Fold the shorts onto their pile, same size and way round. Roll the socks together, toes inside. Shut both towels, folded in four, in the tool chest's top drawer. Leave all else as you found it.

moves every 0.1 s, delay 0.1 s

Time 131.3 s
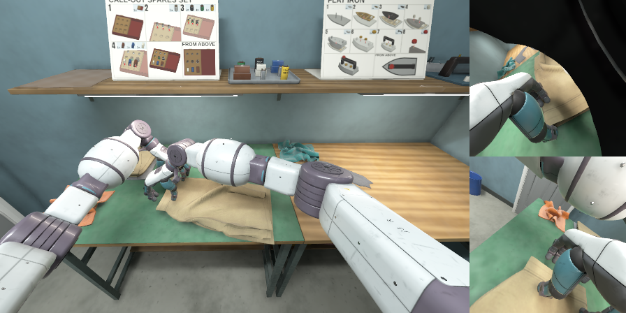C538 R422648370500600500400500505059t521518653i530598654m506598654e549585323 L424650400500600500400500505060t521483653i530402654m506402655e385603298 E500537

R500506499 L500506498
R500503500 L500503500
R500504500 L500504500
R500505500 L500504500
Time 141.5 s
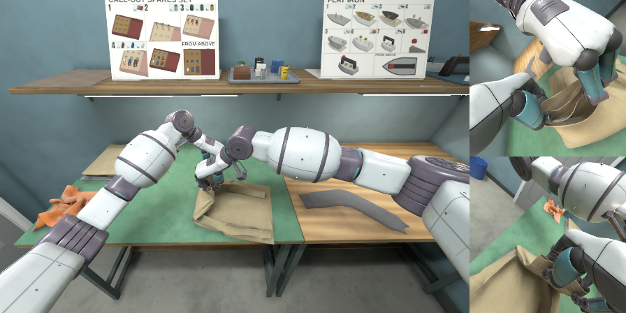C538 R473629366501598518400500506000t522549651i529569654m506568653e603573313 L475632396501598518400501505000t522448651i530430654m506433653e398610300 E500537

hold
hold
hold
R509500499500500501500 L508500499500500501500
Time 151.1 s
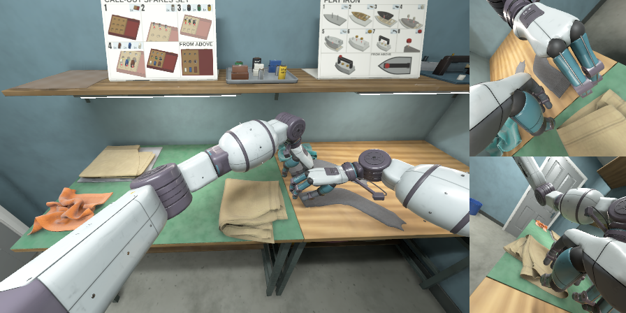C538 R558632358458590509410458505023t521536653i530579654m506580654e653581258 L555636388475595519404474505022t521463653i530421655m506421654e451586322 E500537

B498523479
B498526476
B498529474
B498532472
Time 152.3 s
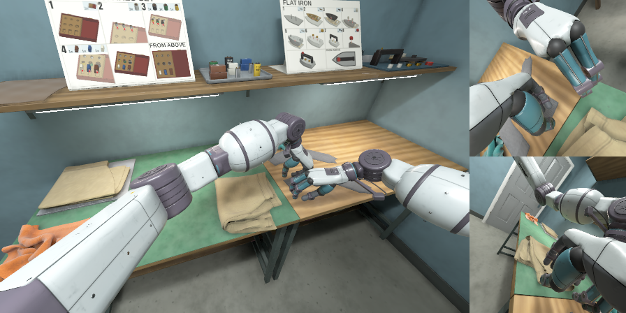C538 R558632358458590509410458505023t521536653i530579654m506580654e655581259 L555636388475595519404474505022t521463653i530421655m506421654e452586322 E500537

B498536467
B498534469
B498532471
B498530472
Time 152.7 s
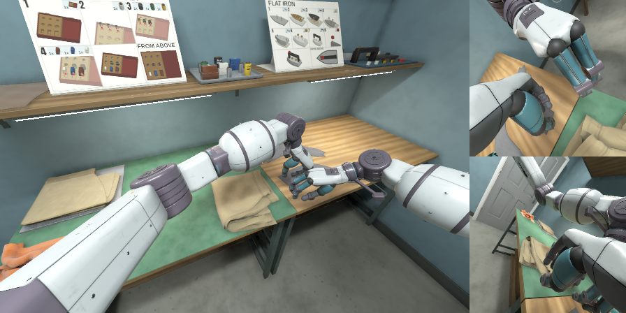C538 R558632358458590509410458505023t521536653i530579654m506580654e654581259 L555636388475595519404474505022t521463653i530421655m506421654e452586322 E500537

B498528475
B498525478
B499521481
B499517484
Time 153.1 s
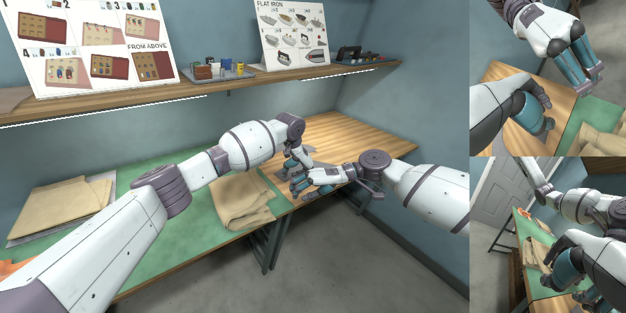C538 R558632358458590509410458505023t521536653i530579654m506580654e654581257 L555636389475595519404474505022t521463653i530421655m506421654e452586323 E500537

B499514487
B499510491
R500500500 B499506494
hold
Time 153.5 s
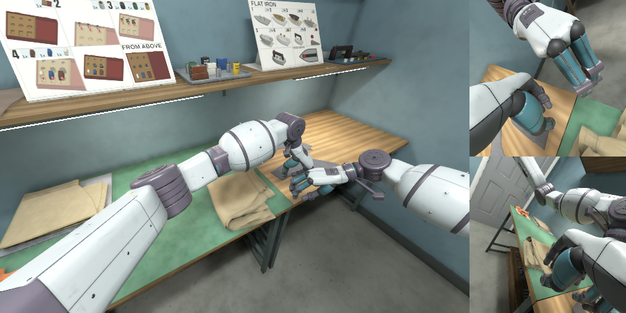C538 R558632358458590509410458505023t521536653i530579654m506580654e654581257 L555636388475595519404474505022t521463653i530421655m506421654e451586322 E500537

hold
hold
hold
hold
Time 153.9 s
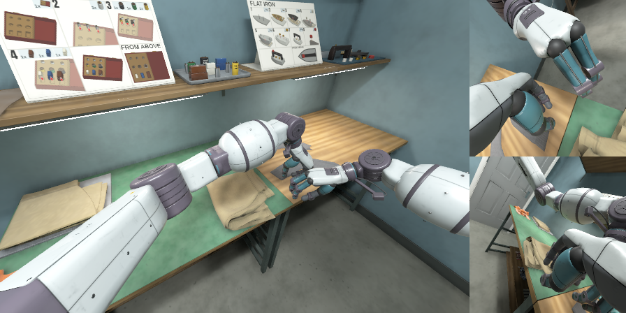C538 R558632358458590509410458505023t521536653i530579654m506580654e653581257 L555636388475595519404474505022t521463653i530421655m506421654e451586322 E500537

R499499500500501500500i500501500m500501500 L498500500i500499500m500499500
R494499499499506498500t500496500i500504500m500504500 L490499502499499498500t500504500i500496500m500496500
R489498498497511497500t500493500i500508500m500507500 L480499505498498496500t500508500i500492500m500492500
R486497498496514496500t500490500i500510501m500510500 L475499506498497495500t500511500i500490500m500490500
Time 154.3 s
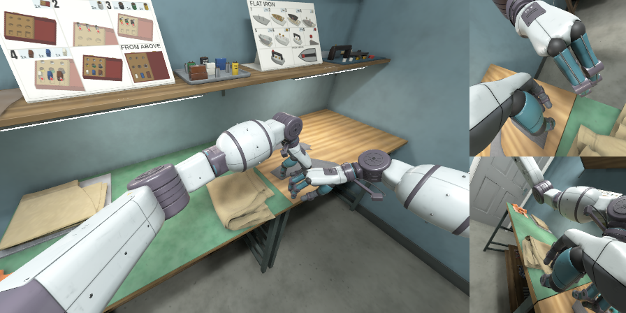C538 R556632358460591510409459512027t521535653i530581654m506582654e653580256 L552636389477596518403476504026t521465653i530419655m506418654e449587322 E500537

R486497498497515496500t500489500i500511501m500511500 L474499506497497495500t500511500i500489500m500489500
R487497498497515496500t500488500i500511500m500511500 L475499506497497495500t500511500i500489500m500489500
R487497498497514496500t500488500i500511500m500511500 L476500506497497495500t500511500i500489500m500489500
R487496498497514496500t500489500i500510500m500510500 L476500507498497495500t500511500i500490500m500490500
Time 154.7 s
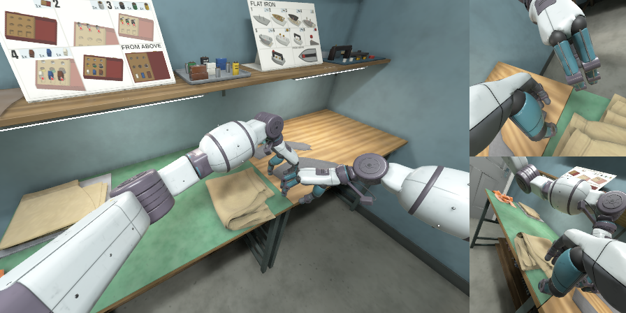C538 R550631358469594513412467534053t521522653i530595655m506595654e656575254 L542636391484598513401483501053t521478653i530405655m506405654e439591321 E500537

R487497498497514497500 L475499507498498495500
R486497498497514497500e501488505 L475499505497498495500
R486497497496514496500 L475499506497497495500e478504496
R486497498496514496500 L476500506498497495500e479503495
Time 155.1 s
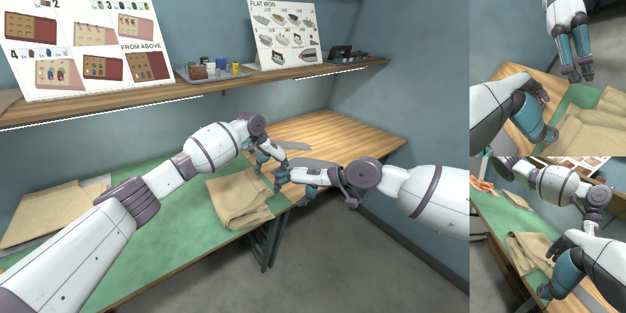C538 R545630357477596513420474553070t521513653i530603655m506603654e657570256 L531635394491599509400491497070t521487653i530397655m506397654e429594319 E500537

R486498498496514496500 L476500506498497495500e481504495
R486497498497514496500 L476500506497497495500
R486498499497515496500 L476500506497497495500
R486497499497515496500 L475499506498497495500
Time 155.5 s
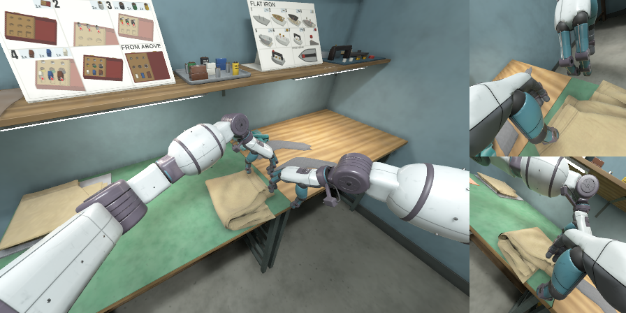C538 R539629356486598512432482571070t521513653i530603655m506603654e655570260 L521636396498600505400498493070t521487653i530397655m506397654e420596316 E500537

R486498499496514496500 L475499506498498495500
R486497499496514496500 L475500506497498495500
R486498499497514496500 L476500506497497496500
R483500498498515497500 L477500503499498497500
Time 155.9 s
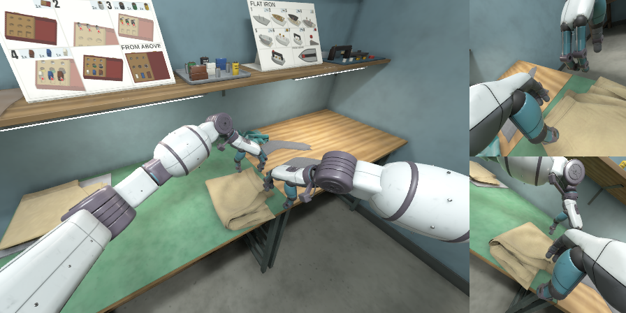C538 R534628355494599508448490585070t521513653i530603655m506603654e650575267 L511635398506600502401506489070t521487653i530397655m506397654e413598313 E500537

R478502498500516498500 L479500499500499498500
R476503498501516498500e477517526 L479500497500499499500
R475503497501516498500e474516527 L479500497501499499500
R476503498500516498500 L478500497
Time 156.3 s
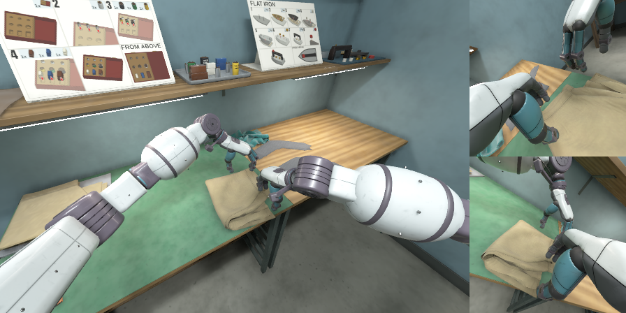C538 R525628355498600509469491595070t521513653i530603655m506603654e642581277 L501635398508600502401508487070t521487653i530397655m506397654e406600310 E500537

R476503497500516498500 L479500498500499499500
R476504497500516498500 L479502498500498499500e482500493
R476504498500516498500 L479500498
R476503498500516498500 L478499497501499500500
